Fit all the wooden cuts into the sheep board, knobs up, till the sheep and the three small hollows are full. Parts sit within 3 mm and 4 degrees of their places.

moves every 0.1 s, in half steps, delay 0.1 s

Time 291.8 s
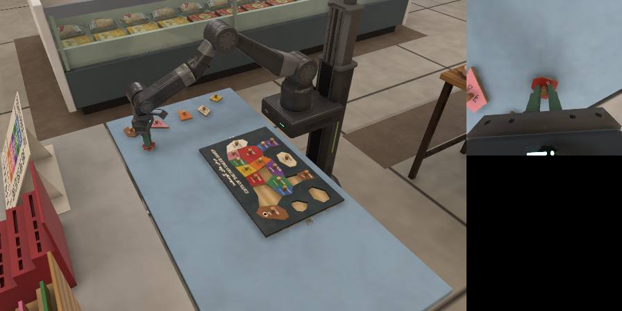C540 R411733548500600500493500400013e488630573

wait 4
R503476500
R506454497500498500500
R529438484500488500500
R556440469500480500500
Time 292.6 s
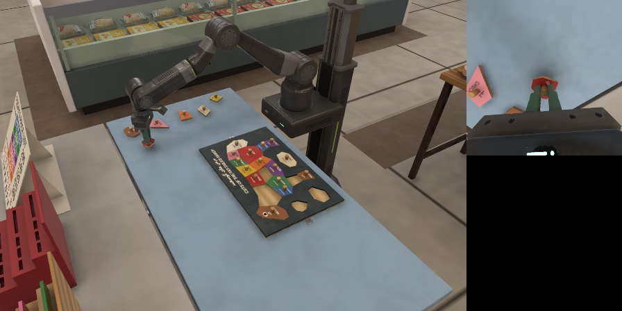C540 R413725547500600500496500400013e492624573

R578450454500474500500
R588468447500470500500
R592482446500468500500
R593490448500466500500
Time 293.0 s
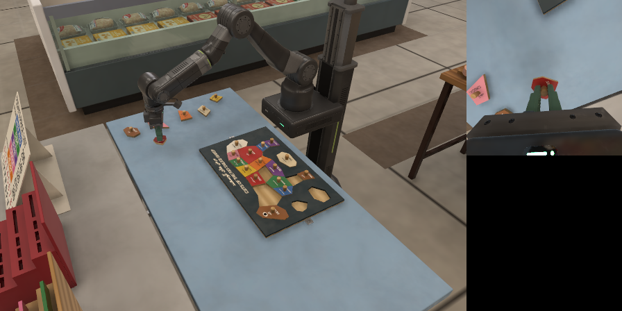C540 R431717536499600500518500402013e505613570

R595494446501466499500
R594496445501468499500
R594498445499468499500
R593498448499466499500
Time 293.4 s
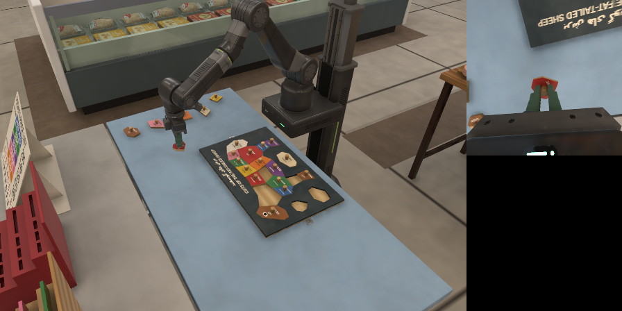C540 R451717524500600500542500409013e517606565

R592498446500466500500
R592498446500466500500
R593500448499468499500
R593498448499468499500
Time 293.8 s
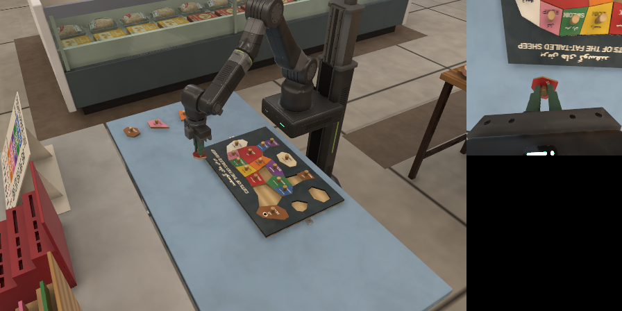C540 R472717512500600500564500423013e528603561

R594498445500466500500
R594498445500466500500
R592498446499468499500
R592498449499468499500
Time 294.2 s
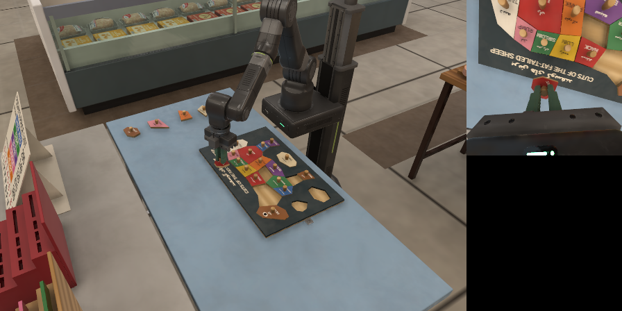C540 R492717500499600500581501441013e539601556

R593498448500468500500
R592498446500466500500
R592498446501466499500
R591498447500468497500
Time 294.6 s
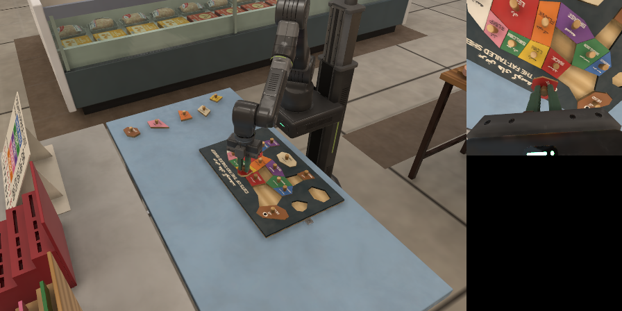C540 R512717488499600501593501464013e549602551

R592498446499468499500
R593498448499466499500
R593498448500466500500
R591500447500468500500
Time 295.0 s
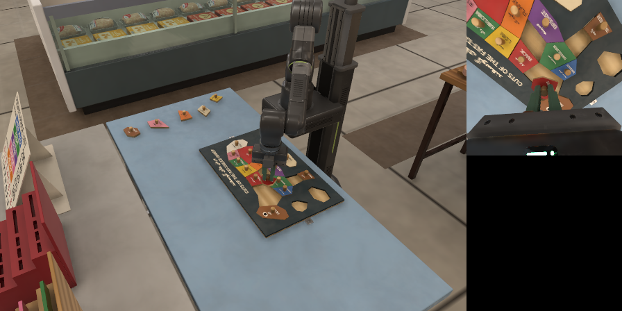C540 R533717476500600501599501488013e560604546

R591506447499468499500
R588514450499468499500
R572528460499474499500
R550540472499482499500
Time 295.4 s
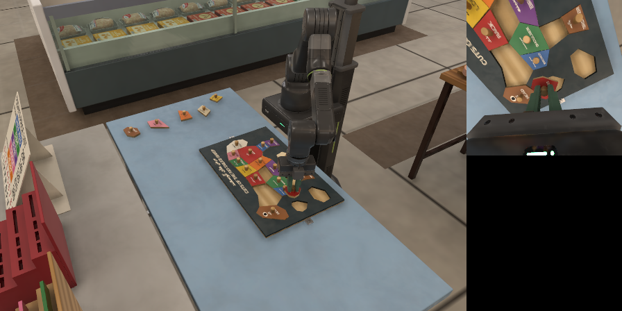C540 R551720465500600501599500511013e569610539

R526540487
R509532497
R501518501499500501500
hold
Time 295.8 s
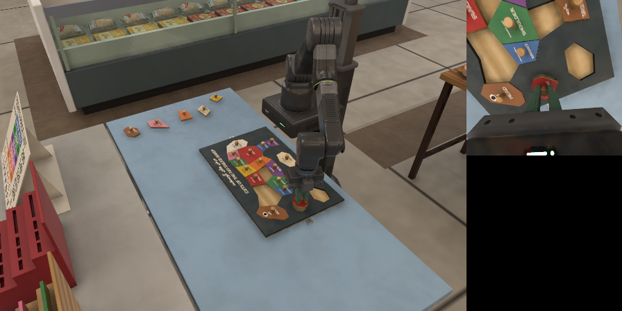C540 R554728463500600500599500515013e570614536

hold
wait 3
R496498504
hold
hold
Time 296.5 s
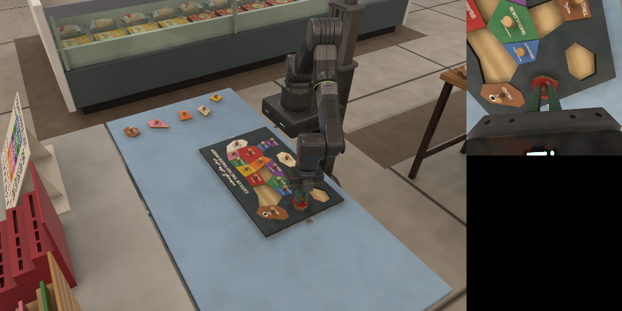C540 R554728463499600500599501514013e570614536

hold
R501502501
R500506500
R499510501
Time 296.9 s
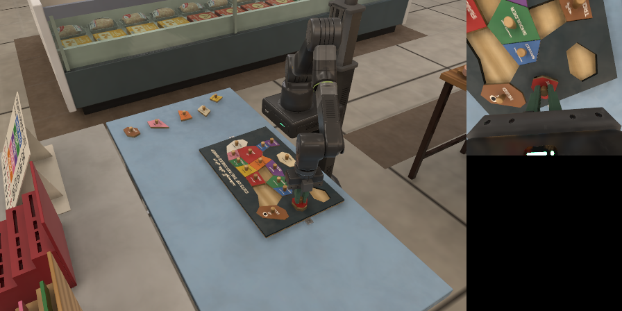C540 R554728463499600500599501515013e570614535

R500512503
R500512503
R500510503
R499506501
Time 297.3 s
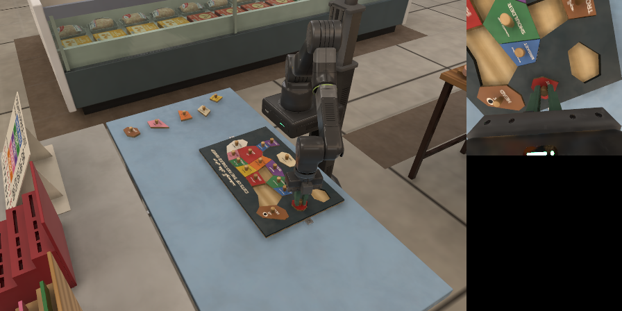C540 R554731463500600500599500514013e570616534

hold
hold
R500502503500500500515
hold
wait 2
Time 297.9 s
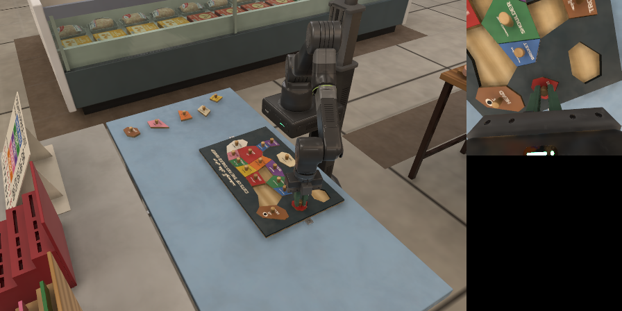C540 R554732463500600500599500514028e570616534

hold
hold
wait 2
R500474503
R497452508
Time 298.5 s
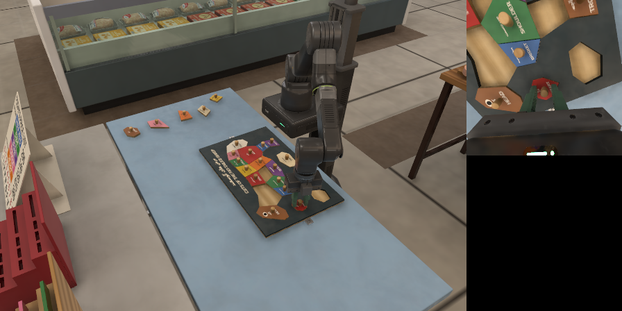C540 R554730463500600501599500514028e570615535

R481448535
R463458565500502500500
R451470585500504500500
R445486593500506500500
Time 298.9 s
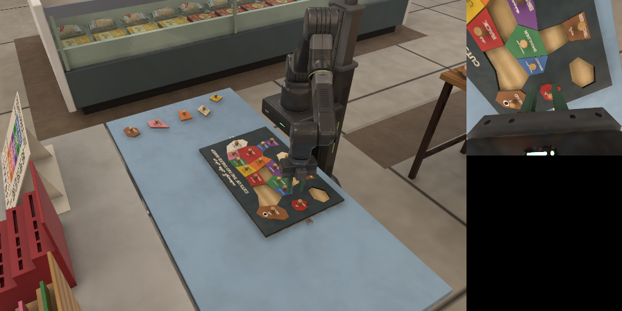C540 R547721475500600500599500513028e566605545

R445496596500506500500
R445498596500506500500
R445498596
R445498596501504501500
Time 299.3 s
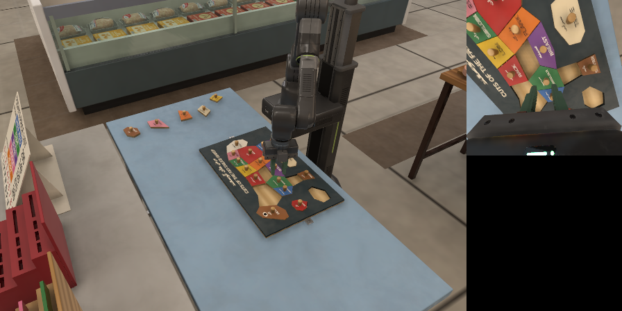C540 R534721495500600500600500509028e560596555

R445498596501506501500
R445498596500506500500
R445498596500504500500
R445498596501504501500
